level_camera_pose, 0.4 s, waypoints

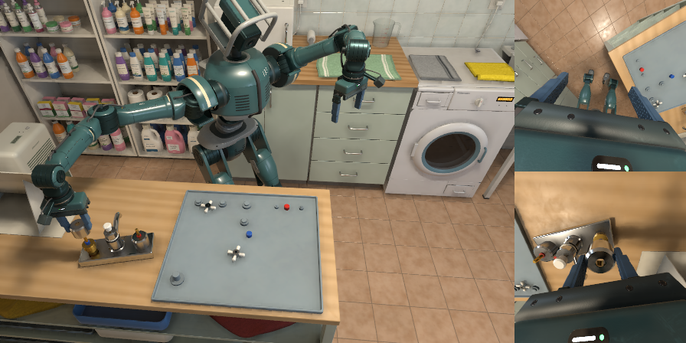R -554 824 668, 0 100 1, -99 1 -14, 49. L 282 645 991, 0 100 0, -75 0 -66, 110. Base. Camera 1837, -1 68 74, 100 2 0
R362706417500600501401501486049 L570661498500600500425500434110 B500500500

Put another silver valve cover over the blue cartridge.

R361715417500600501401501486034
